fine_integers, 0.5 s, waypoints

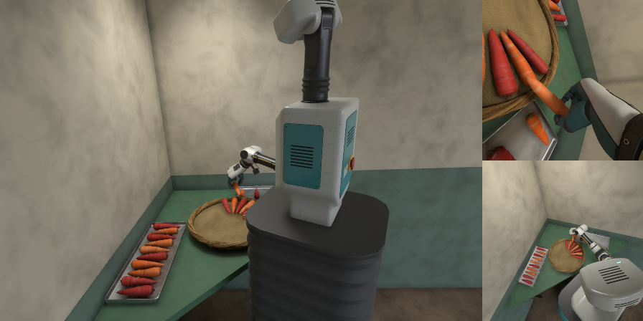R 529 -434 104, 25 -33 -91, 71 71 -6, 13, tips 15 27 124, 15 67 125, 7 44 63, -10 41 57, -22 41 52. Base. Camera -201 662 717, 50 -80 -34, -86 -52 -5
52947,-43353,10405,10382,25544,-3072,1299,1495,2727,12380,1478,6672,12490,684,4379,6349,-988,4130,5680,-2167,4131,5181,0,0,0

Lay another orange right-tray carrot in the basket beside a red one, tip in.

54869,-29830,9975,5987,26827,-3125,3,1676,4556,11816,1756,4820,11919,685,4428,6326,-1008,4346,5563,-2176,4154,5067,50,24,-7
